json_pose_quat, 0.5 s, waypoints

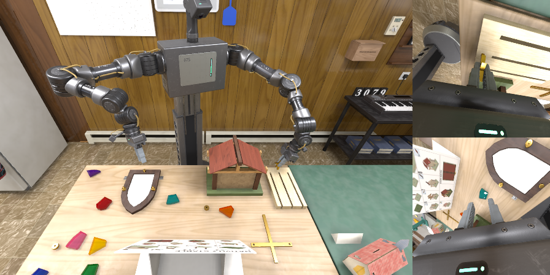R 437 -398 254, 41 8 -91, -87 -28 -41, 31. L 581 328 77, -13 -32 -94, 92 -38 0, 9. Base. Camera 1131 -379 882, -72 31 -62, 39 92 1
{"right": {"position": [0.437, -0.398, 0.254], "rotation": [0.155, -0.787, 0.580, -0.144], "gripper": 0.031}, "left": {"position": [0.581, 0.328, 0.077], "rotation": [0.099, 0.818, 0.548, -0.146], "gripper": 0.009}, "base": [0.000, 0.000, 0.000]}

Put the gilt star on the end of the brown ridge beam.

{"left": {"position": [0.565, 0.300, 0.195], "gripper": 0.000}}
